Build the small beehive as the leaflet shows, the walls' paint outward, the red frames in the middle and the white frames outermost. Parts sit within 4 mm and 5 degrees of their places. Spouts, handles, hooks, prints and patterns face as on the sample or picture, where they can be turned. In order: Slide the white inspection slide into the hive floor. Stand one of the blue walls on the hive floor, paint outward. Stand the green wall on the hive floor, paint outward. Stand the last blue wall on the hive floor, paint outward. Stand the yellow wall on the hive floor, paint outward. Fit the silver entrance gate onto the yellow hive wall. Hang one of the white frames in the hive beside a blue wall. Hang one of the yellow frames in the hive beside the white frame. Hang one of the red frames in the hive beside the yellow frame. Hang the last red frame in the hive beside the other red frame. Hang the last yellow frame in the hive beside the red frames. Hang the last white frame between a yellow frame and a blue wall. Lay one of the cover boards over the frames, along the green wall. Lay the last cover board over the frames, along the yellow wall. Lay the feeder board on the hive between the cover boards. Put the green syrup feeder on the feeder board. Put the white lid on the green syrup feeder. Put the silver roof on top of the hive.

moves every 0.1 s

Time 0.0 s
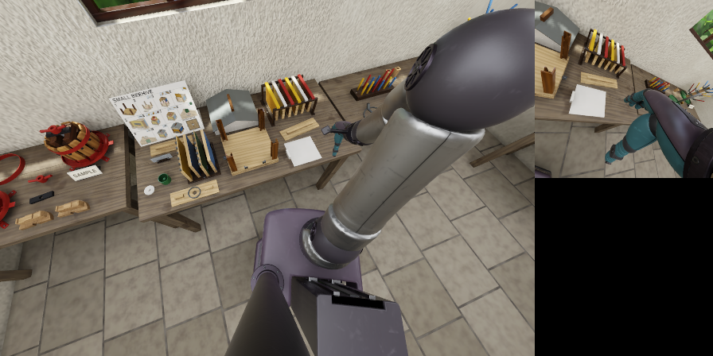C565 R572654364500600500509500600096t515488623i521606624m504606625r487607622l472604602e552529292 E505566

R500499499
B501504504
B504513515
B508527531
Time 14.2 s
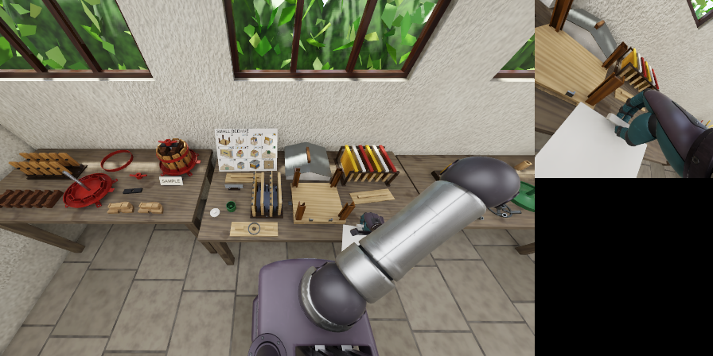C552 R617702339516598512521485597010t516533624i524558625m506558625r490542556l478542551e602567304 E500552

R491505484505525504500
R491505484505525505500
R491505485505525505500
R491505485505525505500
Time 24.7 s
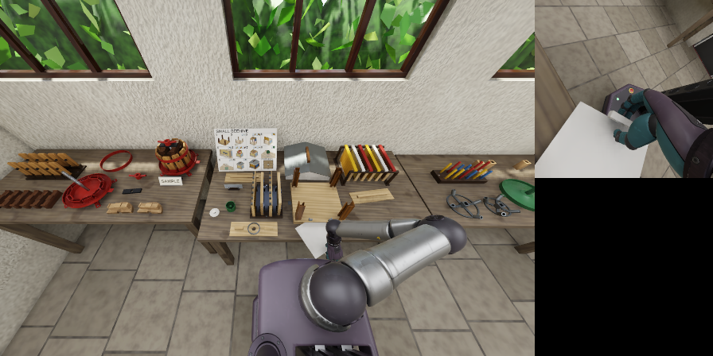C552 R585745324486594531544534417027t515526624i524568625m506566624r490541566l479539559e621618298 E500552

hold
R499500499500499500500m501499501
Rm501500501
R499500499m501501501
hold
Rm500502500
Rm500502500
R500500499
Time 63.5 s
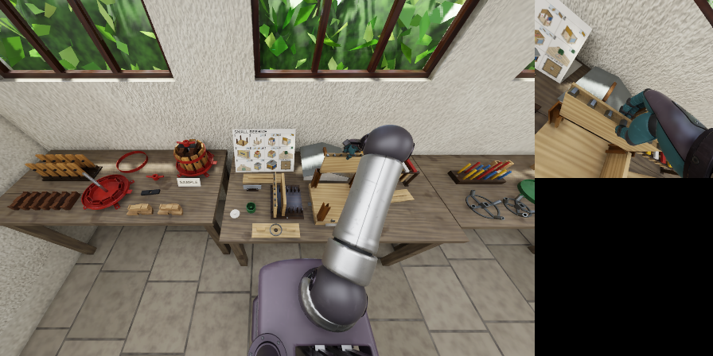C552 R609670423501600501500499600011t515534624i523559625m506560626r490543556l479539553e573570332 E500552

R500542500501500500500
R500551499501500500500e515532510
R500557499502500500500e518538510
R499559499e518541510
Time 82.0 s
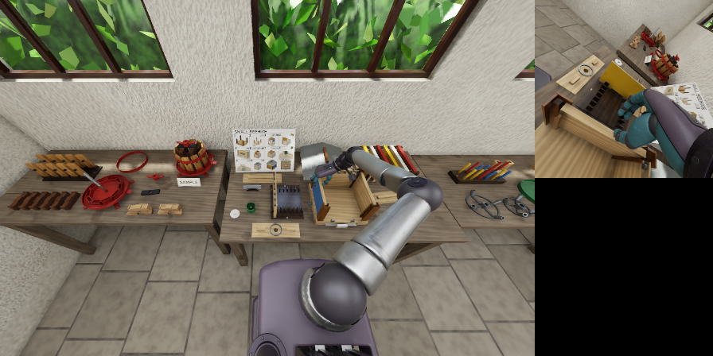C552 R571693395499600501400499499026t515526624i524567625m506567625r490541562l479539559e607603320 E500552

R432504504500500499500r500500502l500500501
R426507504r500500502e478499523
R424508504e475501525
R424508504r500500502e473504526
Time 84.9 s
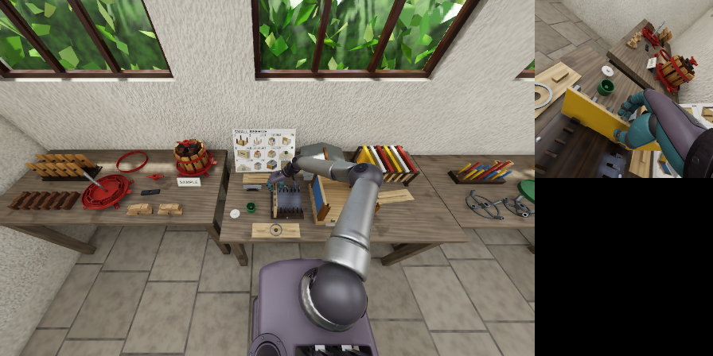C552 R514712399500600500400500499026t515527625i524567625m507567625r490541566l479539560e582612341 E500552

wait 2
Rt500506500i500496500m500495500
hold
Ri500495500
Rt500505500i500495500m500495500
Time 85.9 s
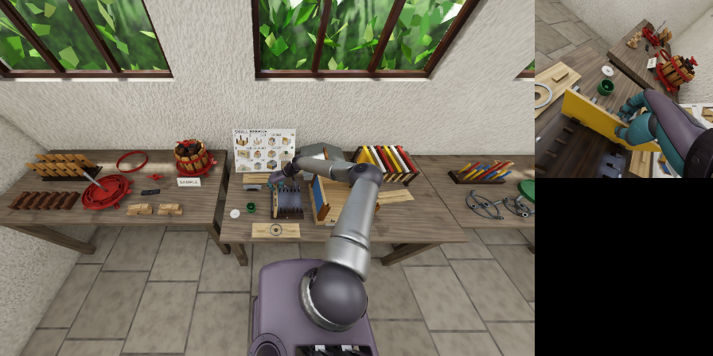C552 R514712399500600500400500499014t515532625i524560626m507560625r490541566l479539560e582612341 E500552

R501497499t502521493i498494497m499493496r500500497l501500497
R501492499i498492497
R501481499t502518494m500492497r500500497l501501497
R500468499t502517494i499491497r500500497
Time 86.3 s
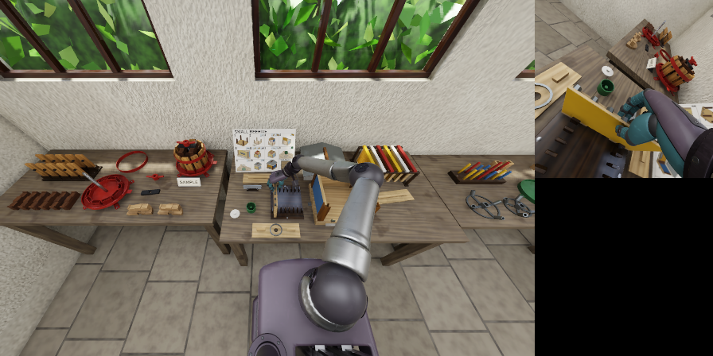C552 R514710399501600500400501499011t515535624i523561625m506561625r490540562l479539557e582611340 E500552

R501452499l500500498
R504438498500502500500r500500497l500500498
R514432494500506500500
R525433490500512500500m499491496r499501497l500501498e525449472
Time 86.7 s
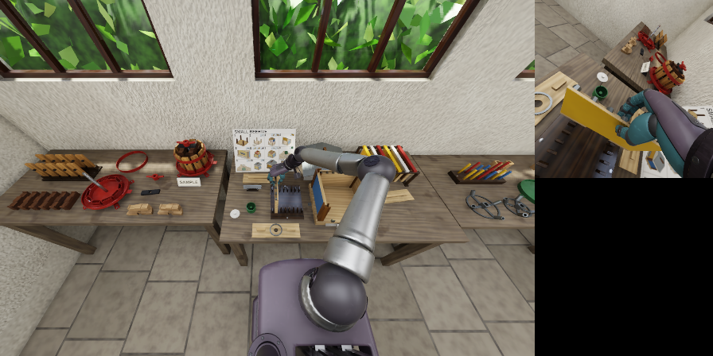C552 R515694399501600500400501501011t515535624i524561625m506561625r491540559l479540554e584598337 E500552

R538442485500518500500
R547452482500522500500
R553461480500524500500r500501498l500501498
R555466480500525500500
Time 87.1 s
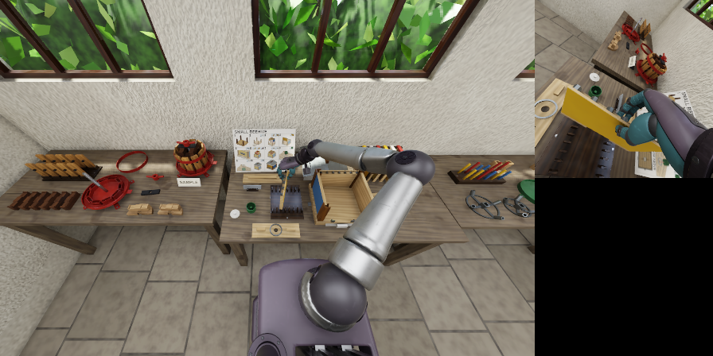C552 R528678394501600501402501522011t515535624i524561625m506561625r490541557l478541552e594583325 E500552

R555468480499526500500
R555468480499526500500
R555469479500526500500
R555469479500526500500
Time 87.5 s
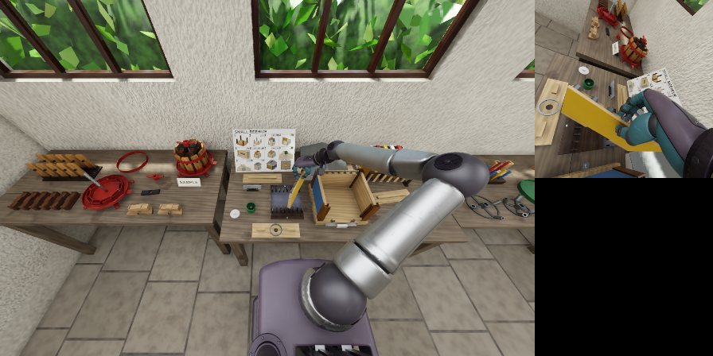C552 R545668389501600500412501548011t515535624i524561625m506561625r490542556l478541551e601571309 E500552

R555473479500526500500
R555476480500526500500
R555482480500526500500
R555487479500526500500
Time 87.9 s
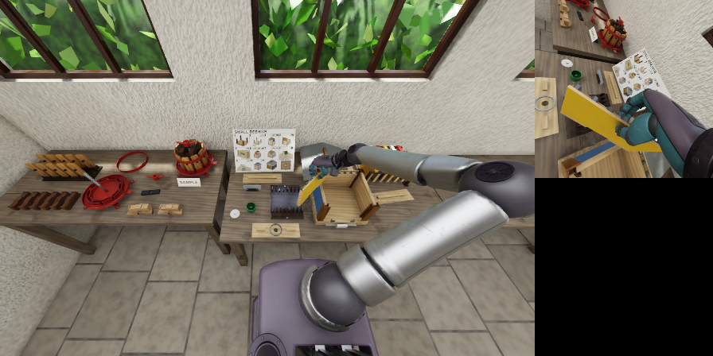C552 R562661383500600500429500570011t515535624i524561625m506561625r490542556l478541551e602561294 E500552

R555492479500526500500
R555496479500526500500
R555498479500526500500
R555499479500526500500
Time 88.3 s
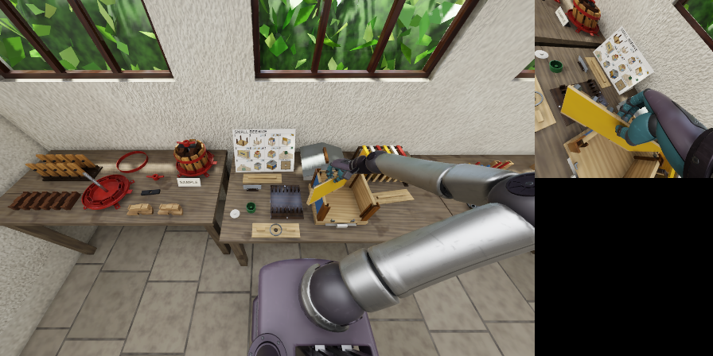C552 R579659377500600500451500587011t515535624i524561625m506561625r490542556l478541551e602555284 E500552

R555499479500526500500
R555499480500526500500
R554499480500525500500
R552499480500524500500
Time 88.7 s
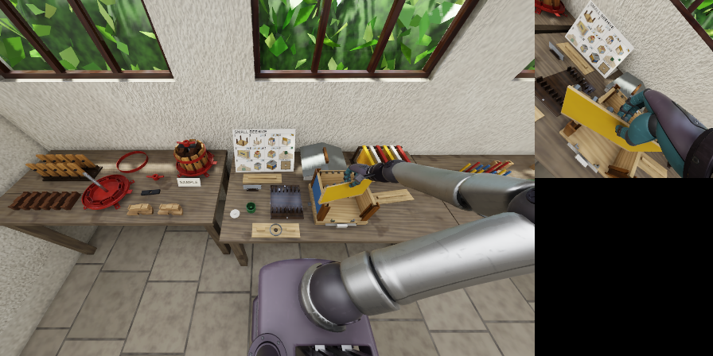C552 R597660371499600500477500597011t515535624i524561625m506561625r490542556l478541551e600552277 E500552

R545499483500521499500t501516494r500501500
R535499486500517499500
R522499491500511499500
hold
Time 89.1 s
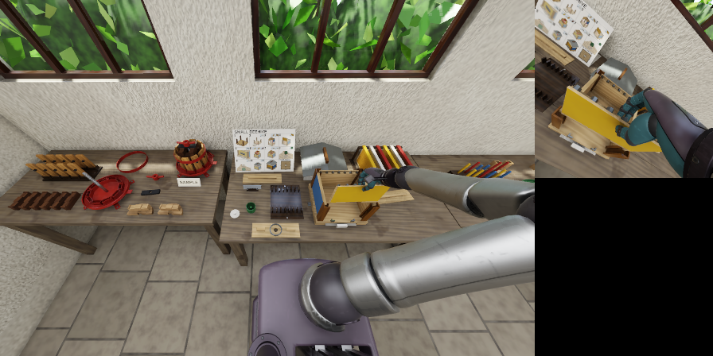C552 R609660367500600500497500600011t515535624i524561625m506561625r490543556l478541551e599550274 E500552

R504498497
hold
hold
hold
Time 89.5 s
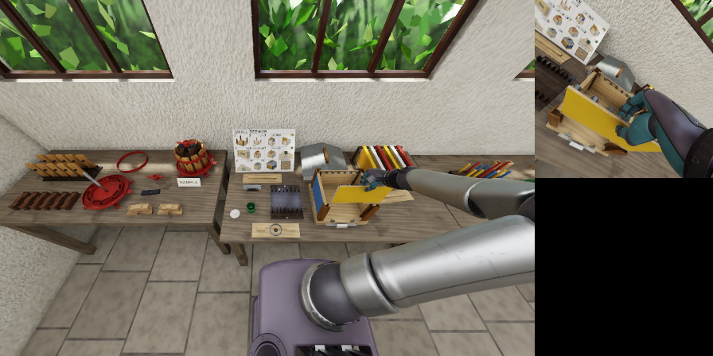C552 R610660366500600500499500600011t515535624i524561625m506561625r490543556l478541551e598549274 E500552

hold
hold
R498499499
hold
R497499499
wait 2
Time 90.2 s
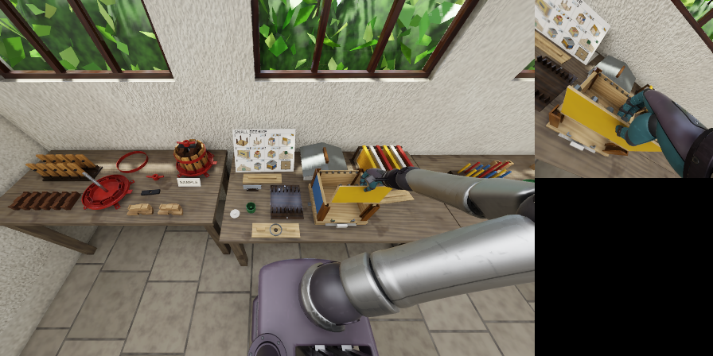C552 R610660366500600500499500600011t515535624i524561625m506561625r490543556l478541551e598549274 E500552

R499498499
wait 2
Ri498490497l501499502
hold
Rt501516495
Rl501499501
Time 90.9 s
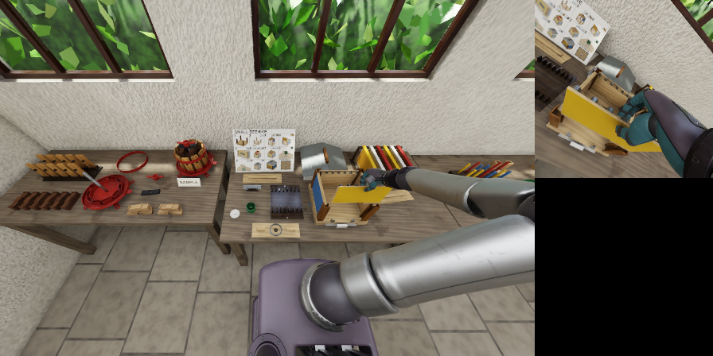C552 R610660366500600500499500600011t515534624i523560625m506560625r490543556l479540553e598549274 E500552

hold
Rt501517494l501499501
hold
hold
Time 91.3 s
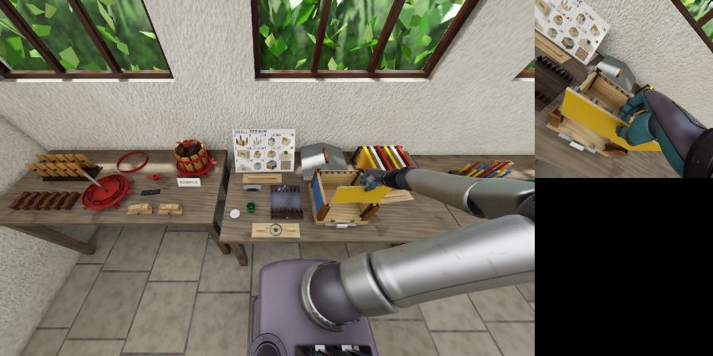C552 R610660366500600500499500600011t514534624i523560625m506560625r490543556l479539553e598549274 E500552

hold
R499505499
R498512499500500501500
R498518498
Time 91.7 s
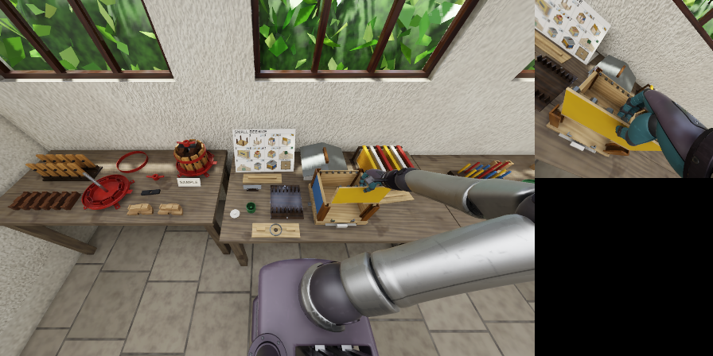C552 R610662366500600500499500600011t514534624i523560625m506560625r490543556l479539553e599550275 E500552

R498521498499501502500
R499521498
R498522497
R499526497500500500500
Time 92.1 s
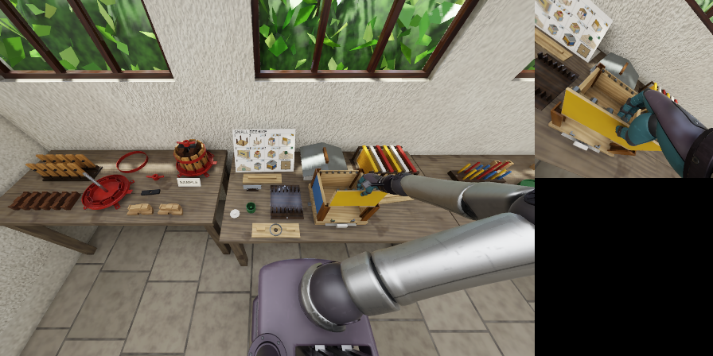C552 R609669366498600499500501600011t514534624i523560625m506560625r490543556l479539553e602554277 E500552

R499533497
R499543498501500500500
R499551499
R499557498
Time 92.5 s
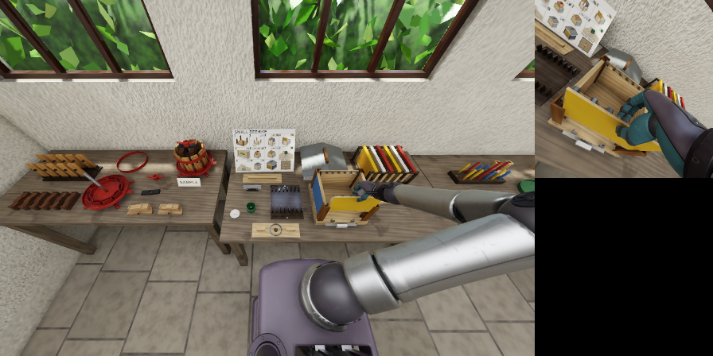C552 R609683365498600500500500600011t514534624i523560625m506560625r490543556l479539553e609562280 E500552

R499559499501500499500
R499554498
R498547499
R499536499501500500500
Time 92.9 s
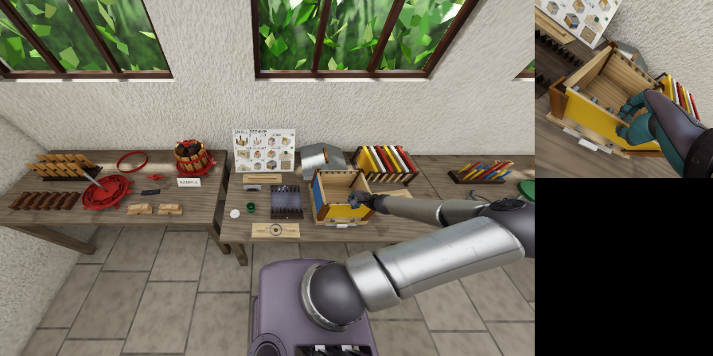C552 R609700365498600500500500600011t514534624i523560625m506560625r490543556l479539553e616576285 E500552

R499527499
R499516499
hold
hold
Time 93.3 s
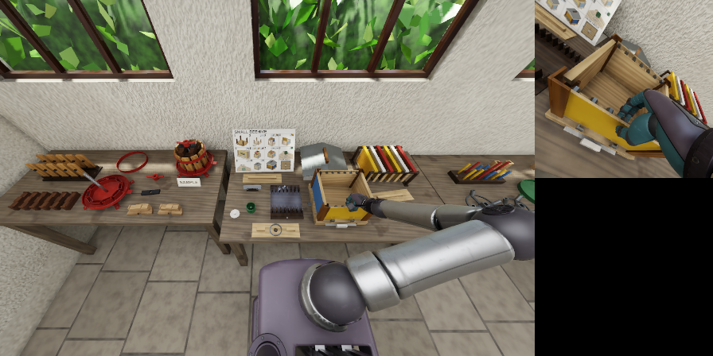C552 R609705366498600501500499600011t514534624i523560625m506560625r490543556l479539553e619583285 E500552

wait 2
R499500499t501509497i499495498m500496498l500499501
Rt501500500i500500501m500499500l500500501
Rt500498500i500502500m500502500l500501500
R499498499t500496500i500504500m500504500l500501500
R499491499t500496500i500504500m500505500
R499482499i500503500m500503500
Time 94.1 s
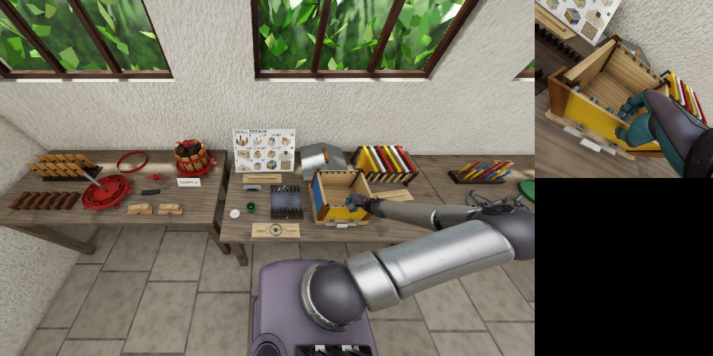C552 R609705365498600501500499600019t514530624i523564626m506564625r490543556l478540554e619582285 E500552

R499476499r500499502l500500502
R499475499r500498506l500500503
R499482499i501501500r500499504
Rt501499500r500499503l500501503
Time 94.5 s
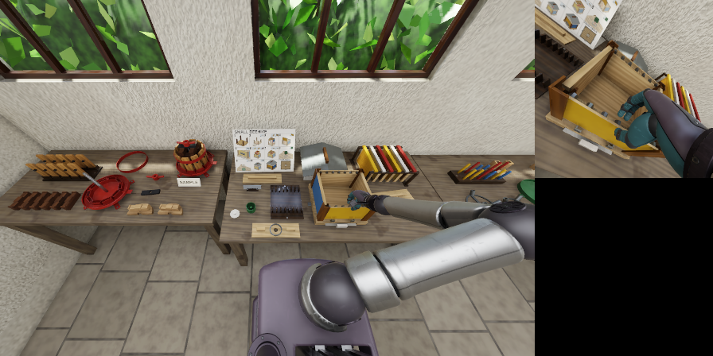C552 R609698366498600501500499600022t514529624i523565626m506565625r490541561l478540556e617576284 E500552

Rr500500502l501500502
R499498499
Rr500500502l501500501
Rr500500502l500500501
hold
Rt500496501i500506501m500497498
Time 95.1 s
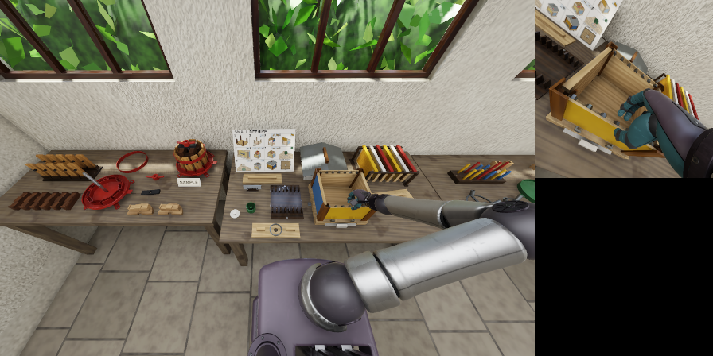C552 R609697365498600501500499600023t515528624i524566626m506565625r490541564l478540559e616576284 E500552

Rt499484502i497519502m499485486r500499501
Rt499471501i494531500m499477467r500499501
Rt500467499i495531498m500482456r500500502
Rt501474497i494522496m501493468l501499501
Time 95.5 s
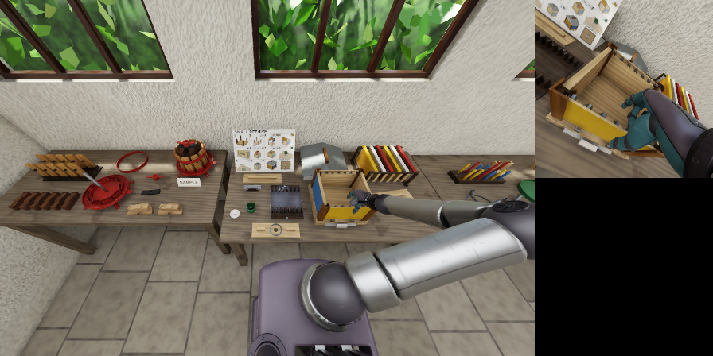C552 R609697365498600501500499600052t514502626i519595627m505543593r490540565l478540559e616576284 E500552

Rm501499485
Rm501500495
Rm500501496
hold
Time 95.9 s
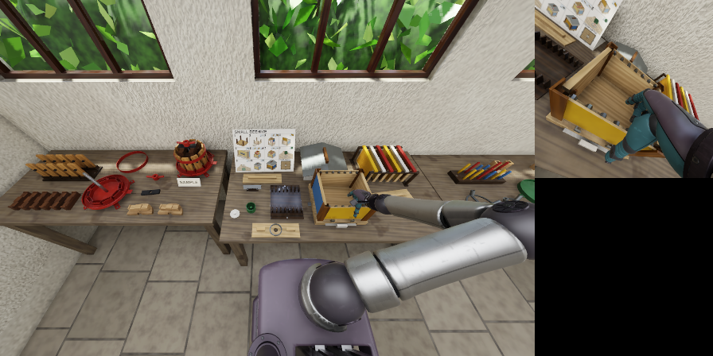C552 R609697365498600501500499600070t515488623i516604624m506543576r490541566l479539560e616576284 E500552

Rm500501498
hold
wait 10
R494489502t500510501i500495501
R486479505t500516501i500488501
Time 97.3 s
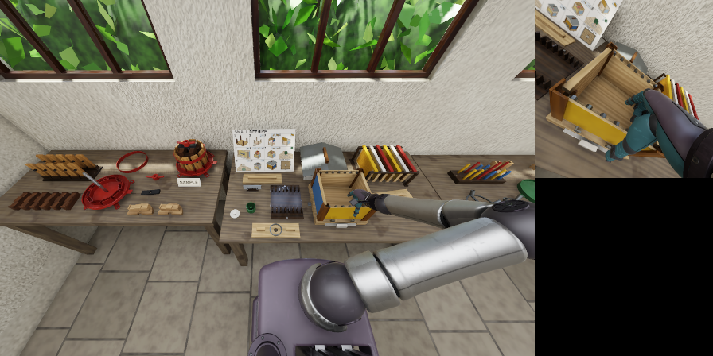C552 R609696366498600501500499600064t515493624i516600626m506544574r490541566l479539560e616575284 E500552

R469474512501500499500t500515501i500488501
R453476518t500512500
R439484524502500499500t499513500i499492499
R432491528t499514500i499490499
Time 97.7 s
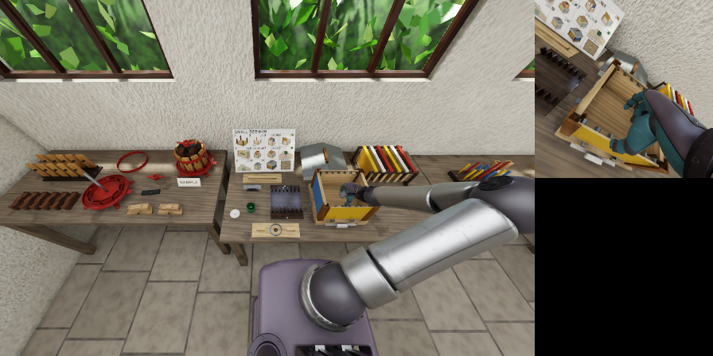C552 R595689372499600502500498600040t515510624i515587626m506544574r490541566l479539560e608567291 E500552

R429497529502500500500t500512500i500490500
R427500530t500510500i500488500
R427502529502500500500t500508500i500488500e455495553
R427503529t500508500i500488500e452498551
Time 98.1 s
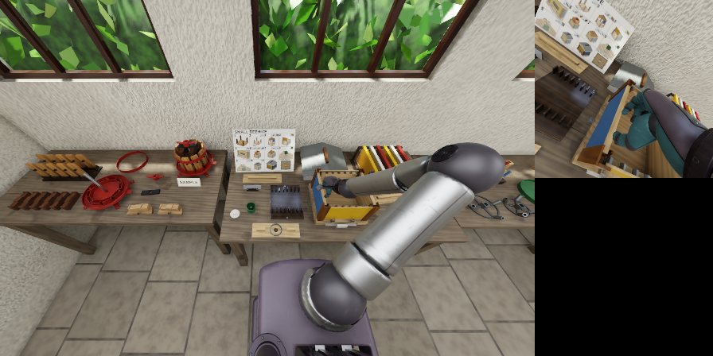C552 R573689381498600504500496600021t515523624i515573625m506543574r490541566l479539560e595563308 E500552

R427504529502500499500t500509500i500488500e450501549
R428506529502500499500t501503499i501495499r500500499l500500499e447503547
R428510529t500503500i500495500r499500500e445509546
R429514528502500500500t500503499i500495499e445514544
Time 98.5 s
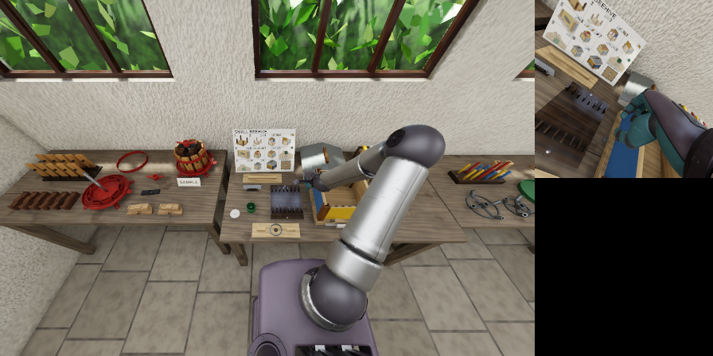C552 R551692390499600505500495600011t515528624i515564625m506544574r490540566l479539559e580563323 E500552

R430519528502500500500t501511497i501488497m500500497r500500498l500501498
R431523527502500500500t500502500i500498500m500500499r501500500l500501500
R433528527502500500500t501506499i501494499m500500498r500500499l500500499
R435531526502500500500t500497501i500503501m500500502r500500501l500500501
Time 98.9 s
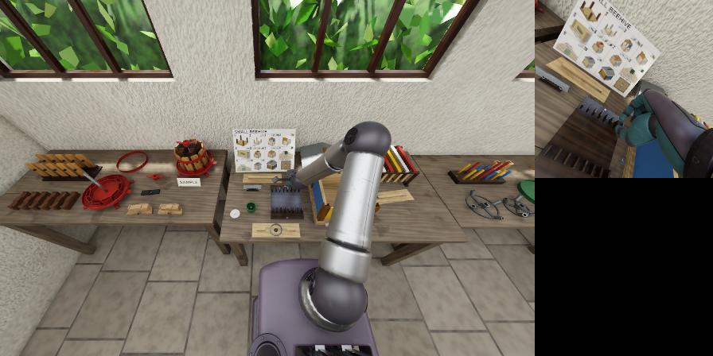C552 R530699399499600507500493600001t516535623i516557624m506544572r490540565l479539558e563570336 E500552

R436534526502500500500t499497501i499504501e449540531
R436535525t499496501e449543527
R436536525502500499500i499504501
R437537525502500499500
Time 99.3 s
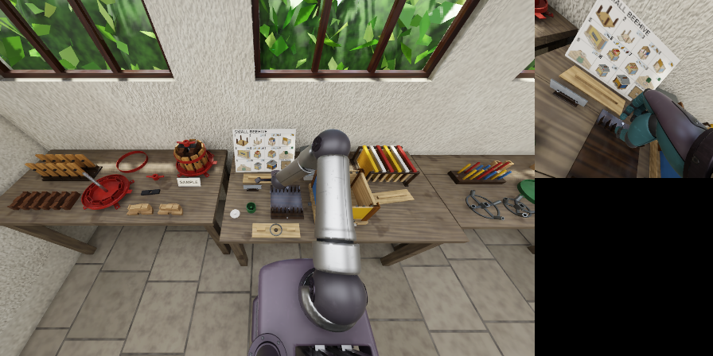C552 R510710408499600508500492600007t515531624i515562625m506544575r490540566l478539559e547582345 E500552

R437537525
R437536525503500500500
R437536525
R440534524
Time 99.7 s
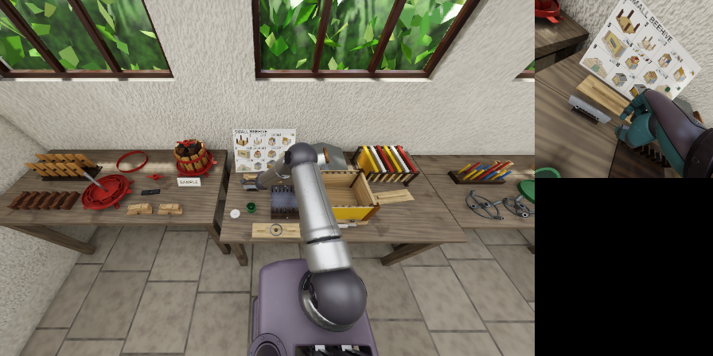C552 R490722416500599510500490599007t515531624i515562625m506544575r490540566l478539559e529597348 E500552

R448530521502499500500e459550498
R459523516
R474514510
hold
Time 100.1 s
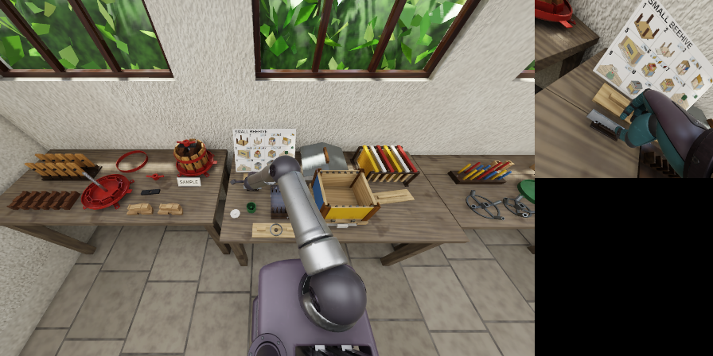C552 R478729421500599511499489599007t515531624i515562625m506544575r490540566l478539559e518610347 E500552

hold
hold
hold
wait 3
R503499499
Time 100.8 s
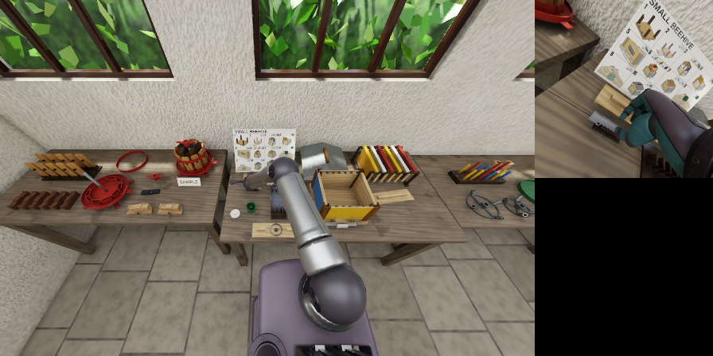C552 R477730421500599512499488599007t515531624i515562625m506544575r490540566l478539559e517612347 E500552

hold
hold
hold
hold
R503506502
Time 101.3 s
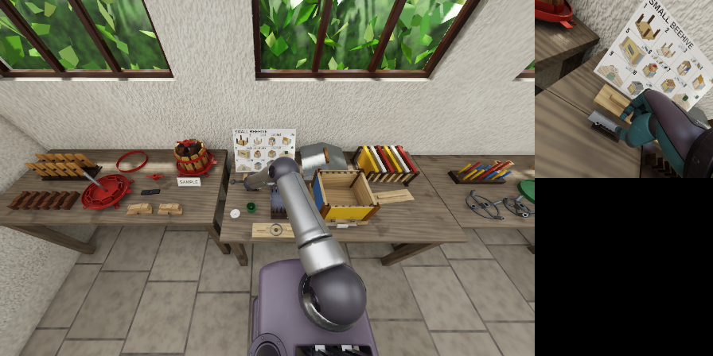C552 R477730421500599512499488599007t515531624i515562625m506544575r490540566l478539559e517611347 E500552

R503513504500501501500
R503519503
R502520501
R502514500500500500500
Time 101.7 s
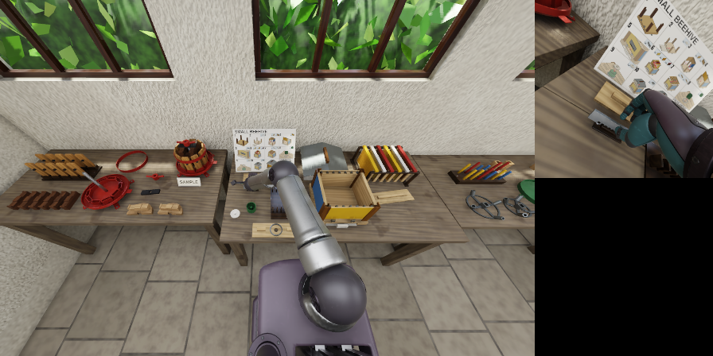C552 R478734423499599511500489599007t515531624i515562625m506544575r490540566l478539559e517617347 E500552

hold
hold
hold
hold
Rt500504500i500495500
